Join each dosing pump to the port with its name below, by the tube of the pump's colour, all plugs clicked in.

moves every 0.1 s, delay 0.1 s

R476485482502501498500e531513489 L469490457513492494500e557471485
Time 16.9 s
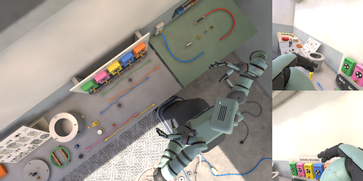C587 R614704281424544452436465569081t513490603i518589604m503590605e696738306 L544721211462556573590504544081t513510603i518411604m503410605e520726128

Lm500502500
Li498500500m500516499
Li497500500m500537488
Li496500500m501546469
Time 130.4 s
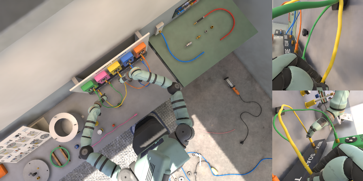C587 R473783289476591533419499442000t513532606i514546606m505536562e568762266 L427817255465584541419495441000t514468605i514455606m506463562e419753157

Rt501518493i503481492 Lt500489496i501511496m500500498
Rm500500497 Lt501484494i503516494m500500497
Rm500500497 Lt501484494
Lm500500497
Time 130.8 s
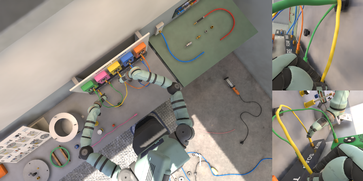C587 R473783289476591533419499442000t513532606i514543606m505536559e568762266 L428816255465584541419495441000t513466605i514456606m506463560e419753157

Rm500500497
R499501502 L498502501i503515494m500500497
R498501503m500500497 L497503503
R497501505 L495503505m500500497
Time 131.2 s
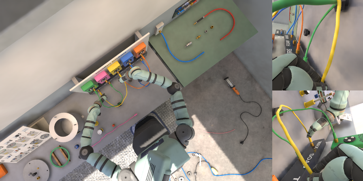C587 R473783289475591533419499442000t513532606i514543606m505536555e567762266 L427816255465584541419495441000t513467605i514456606m506463557e419753158

R495502507m500501498 L494503507
R493503509 L493504508m500500498
R492504511m500501499 L491504510m500500498
R491505512 L490504512
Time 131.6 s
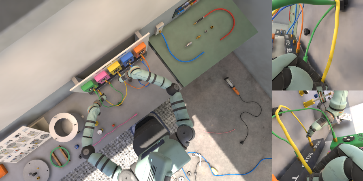C587 R472782291476591533419499442000t514532606i514543605m505537553e564761265 L427816256465584541419495441000t514467605i514457605m506463554e421756159

R491504511 L490504512m500499499
L490503510
hold
R495504509 L493503508e498486501
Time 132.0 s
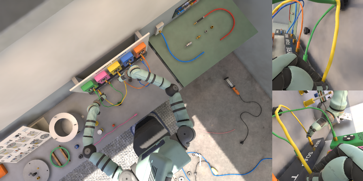C587 R471782291476591533419499442000t515531606i515541605m505538553e563761265 L426816257465585541419495442000t515467605i514457605m506462553e421757160

R497504506 L494503505
L494503505
hold
hold
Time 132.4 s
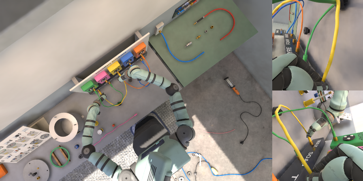C587 R471783291476591533419499442000t515531606i515541605m505538553e564761265 L426816257465584541419495441000t515467605i514457605m506462553e421755160

R497503506 L495503505
R498502504 L496502504
R499502502t499512495i501492496m500500502 L498502502t499491496i501507497m500501502
R500502500t498500498i499505500m500500505 L500501500t498503499i499495500m500502506
R501501499t498491499i498514501m500499509 L501501499t498511500i499487500m499500506
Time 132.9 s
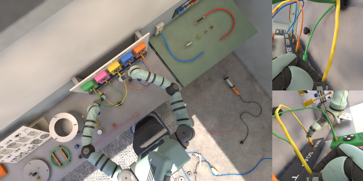C587 R472783290476591533419499442000t514531605i514542605m505537554e565762265 L426816256465584541419495441000t515467605i514457605m506463554e420754159

R502500498t498490499i498515500m500499507 L501500498t497512500i498485500m500500505
R503497497t498490499i499514499m500499503 L501498497t497510500m500500505
R504495495t499495500i500506500m500500502 L501496495t499504500i499495500m500501503
R505490493t500499500i500501500 L500492493i500499500
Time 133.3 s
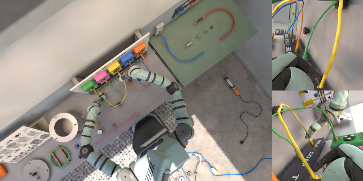C587 R472782290476591533419499442013t513521604i513558605m505536561e567761266 L426816256465584541419495441013t512479605i513443605m506463562e419752158

R507486492500501500500 L498489490499500501500
R510484491501504500500 L495485484498498502500
R514484490501506500500i500499500 L492482479497497504500
R518487489501509500500 L489479474496496506500
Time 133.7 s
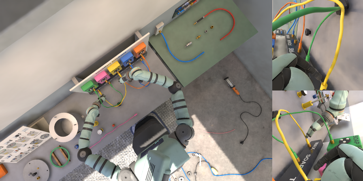C587 R475776287477591535416500445013t513521604i513558605m505536562e572758267 L424810250462584539421492440013t513479605i513442605m505464562e416744153

R521491488501512500500 L488477471496494507500e495457481
R522496488501514500500 L490474472497491506500e498455480
R522501489502515500500 L493472474499489504500
R521507490502517500500 L496469477501486502500
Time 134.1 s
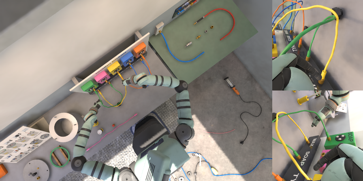C587 R485772282484590541408501462013t513521604i513557605m505536563e583755268 L419798239451582531428483432013t513479605i513442605m505464562e414729144

R520510491502518500500 L499468480502484500500
R520511491502518500500 L501467481503483500500
R520512491502518500500 L501468481504483500500
R519512491502518500500 L501471482504483500500
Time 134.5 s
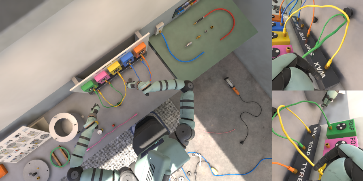C587 R494776278495588547401501488013t513521604i513557605m505536563e591754268 L417784229444580522446485417013t513479605i513442605m505464562e414720134

R518512492502518500500 L501474482503482500500
R515513493501517500500 L501481483503482500500
R512512494501517501500 L501489483503482499500
R511512494502516500500 L501494483503482499500
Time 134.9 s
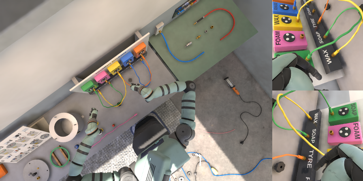C587 R501781275508587549401501514013t513521604i513557605m505536563e592755267 L417773221440579511470490405013t513479605i513442605m505464562e415716128

R510512495502516500500 L501496484503481500500
R509512495502516500500 L502497484503481500500
R509513495502515500500 L502498483503481499500
R509512495502515500500 L501498483503482499500
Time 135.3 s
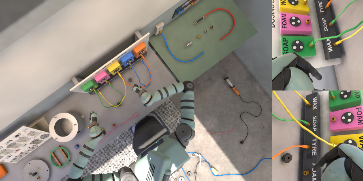C587 R506785272519585548407500537013t513521604i513557605m505536563e589757268 L418771214440580498498496400013t513479605i513442605m505464562e415714127

R509512495502516500500 L501497483503482500500e506486500
R510512495502516500500 L501497483503481500500e506484500
R510513495502515500500 L501497484503481499500
R510513496502515500500 L501497484503481499500
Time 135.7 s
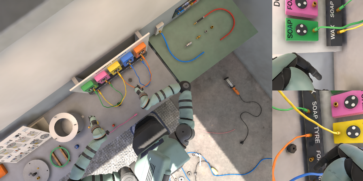C587 R510790270530584545419498558013t513521604i513557605m505536563e584759268 L418769206443581485526501403013t513479605i513442605m505464562e417711128

R509512496502515501500 L501497484503482500500
R508511496502514501500 L501497485502483500500
R507510496501513500500e486483503 L501498486502485500500
R506508498501510500500e489478504 L500499490502489500500
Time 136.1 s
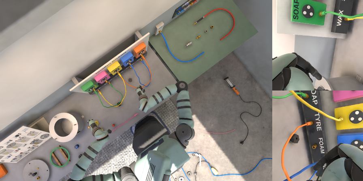C587 R514795268538583540433495574013t513521604i513557605m505536563e578758268 L418767199449582475550504413013t513479605i513442605m505464562e418708129

R504505499501506500500e492478503 L500499493501492500500
R502503500500503500500
hold
hold
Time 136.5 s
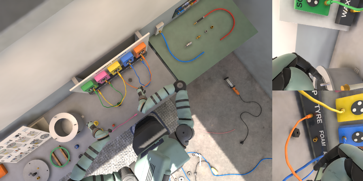C587 R515796267542583538439495579013t513521604i513557605m505536563e577755268 L418766197452583471558505419013t513479605i513442605m505464562e419707129

hold
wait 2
B496506500
B489515500
B482526499
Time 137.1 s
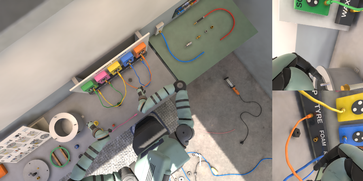C587 R515797267541583537439495579013t513521604i513557605m505536563e576755265 L418766196451582471558505419013t513479605i513442605m505464562e418707126

B476535499
B470542500
B467547500
B465551500
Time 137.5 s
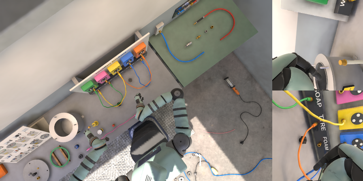C587 R509796247542583538439495579013t513521604i513557605m505536563e569755244 L411766176452583471558505419013t513479605i513442605m505464562e411707105

B465551499
B466548499
B470543500
B475536500
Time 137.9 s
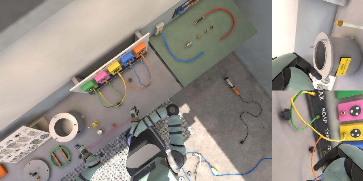C587 R500796221542583537439495579013t513521604i513557605m505536563e561756220 L402766151452583471558505418013t513479605i513442605m505464562e402707082

B480528500
B487518500
hold
hold
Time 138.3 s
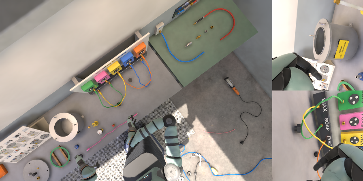C587 R496796208542583538439495579013t513521604i513557605m505536563e558756210 L398766138452583472557506418013t513479605i513442605m505464562e399707073

hold
hold
hold
hold
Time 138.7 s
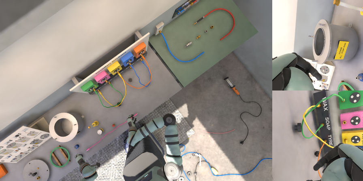C587 R497797211542583537439495579013t513521604i513557605m505536563e558755210 L399766140451582471558505418013t513479605i513442605m505464562e399707072

hold
R501502501
hold
hold
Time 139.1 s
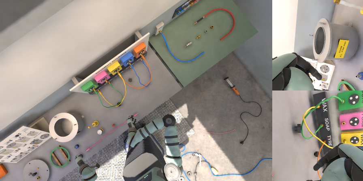C587 R496796210542583537439495579013t513521604i513557605m505536563e558756210 L398766139452583471558505418013t513479605i513442605m505464562e399707072

R501503500 L501509499
R501506499 L501520498
R500511500 L501534499
R499514501 L500546500
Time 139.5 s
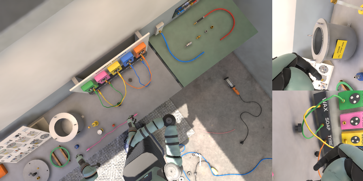C587 R497798210542583537439495579013t513521604i513557605m505536563e558757210 L399772139451583471557506418013t513479605i513442605m505464562e398710075

R499516502 L500553500
R500517502 L501556500
R500518501 L501556500
R500520501e500498501 L501553499501500499500e498522515
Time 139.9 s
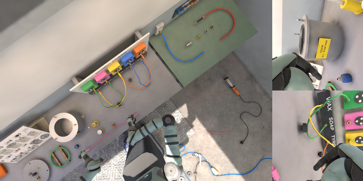C587 R496805210542583537439495579013t513521604i513557605m505536563e558762209 L398795140451582471558505418013t513479605i513442605m505464562e395724085

R500524501e502508498 L501547499
R500527501e503512497 L501541499
R501524500 L501530500
R501517500 L500519499
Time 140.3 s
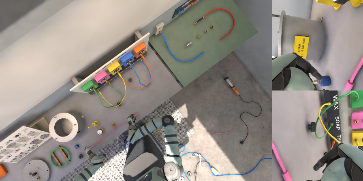C587 R496815210542583537439495579013t513521604i513557605m505536563e558769207 L399815139452583471558505419013t513479605i513442605m505464562e395735091

R501509500 L500509499
hold
R500502500
hold
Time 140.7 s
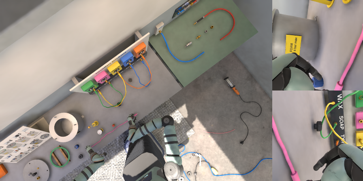C587 R496818210542583537439495579013t513521604i513557605m505536563e558770206 L399818139452583472558505418013t513479605i513442605m505464562e395736091

R501502501 L500502500
R503505502 L498505498
R504510503500501501500 L496510496
R506515504 L494514494
R507518504500501500500 L493517494500499501500
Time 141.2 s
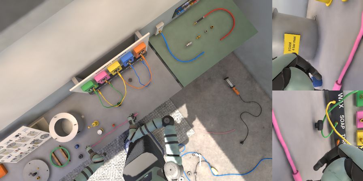C587 R497821211541583537440494580013t513521604i513557605m505536563e560771206 L397821138452583471558505418013t513479605i513442605m505464562e395739090

R505517503 L495517496
R502515502 L498514498
R501511501 L500511499
R501508500 L501508500
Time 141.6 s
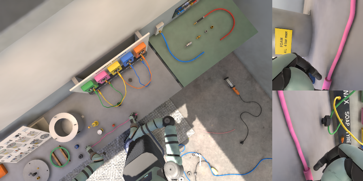C587 R499827212542583537441495580013t513521604i513557605m505536563e560773205 L395827137452583471558505419013t513479605i513442605m505464562e395743091

hold
hold
L499503499t503500500
Rt501501501i500498500 Lt502497500i500503500
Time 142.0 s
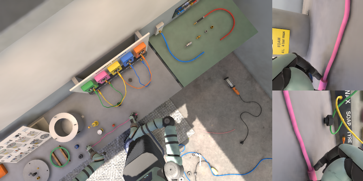C587 R499828212542583537441495580012t511522604i513557605m505536563e560774205 L396828137452583471558505419013t511478604i513443605m505464562e395744091

Rt501503500i500496500 Lt502495500i500505500
Rt502504500 Li500505500
Rt502504500i500496500 Lt502495500i500505500
R500503501t502504500i500496500 Lt503495500i501505500
Rt502504500i500496500 Lt503494500i501505500
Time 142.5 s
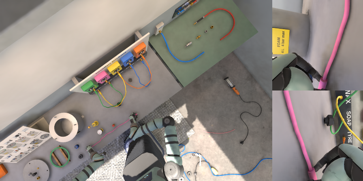C587 R499828212542583536441495580008t510525604i513553605m505536563e560774205 L396828137452583471558505419006t510475605i513448606m505464562e395744091

Rt502505500i500496500 Lt503494500i501506500
Ri501495500 Lt502498499i500502499
Rt503505500i501495500 Lt503490497i502511496m500500499
Rt503505499i501494498 Lt504481493i504519492m500500497
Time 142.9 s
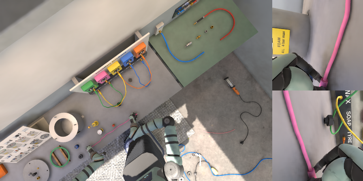C587 R499828212542583537440495580004t510527605i513550606m505536563e560774205 L395828137452583471558506419003t511472605i513450606m505464562e395744091

Rt503514495i502486494m500500498 Lt505475489i505524488
Rt504522490i504478489m500500497 Lt504477490m500500497
Rt504524490i504478489 Li502524488m500500497
Ri504477489m500500497 Lt506477490
